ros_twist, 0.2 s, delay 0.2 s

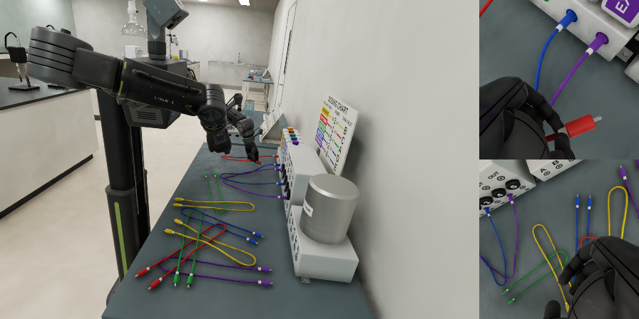R 328 -253 364, -24 92 -32, 43 -19 -88, 11, tips 14 23 91, 15 56 92, 5 37 62, -8 34 55, -18 33 50. L 470 195 86, 15 -68 -72, -35 -71 61, 0, tips 15 -31 90, 16 -45 92, 5 -38 53, -9 -36 47, -18 -35 43. Base. Camera 405 -978 628, -1 91 -41, 99 6 9

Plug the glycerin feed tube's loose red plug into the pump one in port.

right_twist: {linear: {x: 0.000, y: 0.000, z: 0.000}, angular: {x: 0.00, y: 0.00, z: 0.00}}
right_gripper: {position: 0.011}
right_thumb: {thumb_x: 0.000, thumb_y: 0.000, thumb_z: 0.000}
right_index: {index_x: 0.000, index_y: 0.000, index_z: 0.000}
right_middle: {middle_x: 0.000, middle_y: 0.000, middle_z: 0.000}
right_ring: {ring_x: 0.000, ring_y: 0.000, ring_z: 0.000}
right_little: {little_x: 0.000, little_y: 0.000, little_z: 0.000}
left_twist: {linear: {x: 0.094, y: -0.077, z: -0.048}, angular: {x: -0.24, y: 0.06, z: 0.69}}
left_gripper: {position: 0.001}
left_thumb: {thumb_x: 0.000, thumb_y: 0.000, thumb_z: 0.000}
left_index: {index_x: 0.000, index_y: 0.000, index_z: 0.000}
left_middle: {middle_x: 0.000, middle_y: 0.000, middle_z: 0.000}
left_ring: {ring_x: 0.000, ring_y: 0.000, ring_z: 0.000}
left_little: {little_x: 0.000, little_y: 0.000, little_z: 0.000}
cmd_vel: {linear: {x: 0.000, y: 0.000}, angular: {z: 0.00}}
